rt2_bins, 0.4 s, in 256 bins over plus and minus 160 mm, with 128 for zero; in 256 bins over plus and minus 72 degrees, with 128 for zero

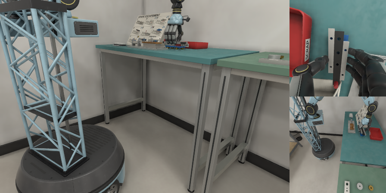R 697 -337 907, 0 0 -100, -97 24 0, 51, tips 0 -39 176, 30 36 178, 0 36 178, -30 36 178. Base. Camera -510 -825 951, 80 49 -35, 53 -85 1

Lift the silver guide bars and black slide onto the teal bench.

0 128 128 117 128 128 128 194 128 128 128 128 128 128 128 128 128 128 128 128 128 128 128
